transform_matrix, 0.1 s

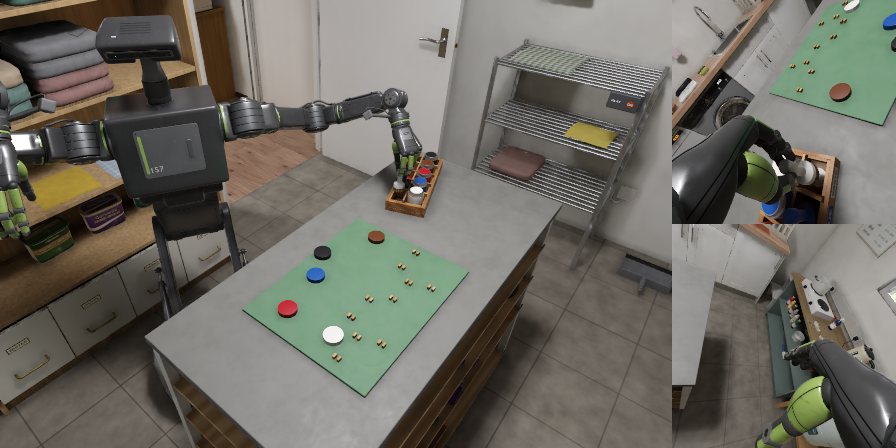R 410 -270 381, 0 0 -100, 100 0 0, 96, tips 15 -12 123, 21 106 124, 4 106 125, -13 107 122, -28 104 102. L 158 671 134, 0 0 -100, -100 -3 0, 10, tips 15 -32 124, 24 -57 125, 6 -57 125, -10 -42 56, -22 -41 51. Base. Camera 1272 53 908, -74 26 -62, 34 94 0
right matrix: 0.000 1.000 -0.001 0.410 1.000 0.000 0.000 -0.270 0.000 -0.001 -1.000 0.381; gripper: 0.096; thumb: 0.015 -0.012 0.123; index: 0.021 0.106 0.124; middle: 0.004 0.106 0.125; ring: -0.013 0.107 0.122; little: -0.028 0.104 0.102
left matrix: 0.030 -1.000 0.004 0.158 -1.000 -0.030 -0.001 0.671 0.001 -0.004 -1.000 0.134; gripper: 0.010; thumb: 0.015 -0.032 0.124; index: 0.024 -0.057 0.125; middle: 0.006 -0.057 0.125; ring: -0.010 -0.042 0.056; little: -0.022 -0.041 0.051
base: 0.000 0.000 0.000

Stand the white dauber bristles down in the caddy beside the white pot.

right matrix: 0.000 1.000 -0.002 0.410 1.000 0.000 0.001 -0.270 0.001 -0.002 -1.000 0.381
left matrix: 0.031 -1.000 0.001 0.159 -1.000 -0.031 0.000 0.671 0.000 -0.001 -1.000 0.131; gripper: 0.000; thumb: 0.015 -0.043 0.121; index: 0.023 -0.051 0.123; middle: 0.006 -0.052 0.123; ring: -0.011 -0.042 0.056; little: -0.021 -0.041 0.051
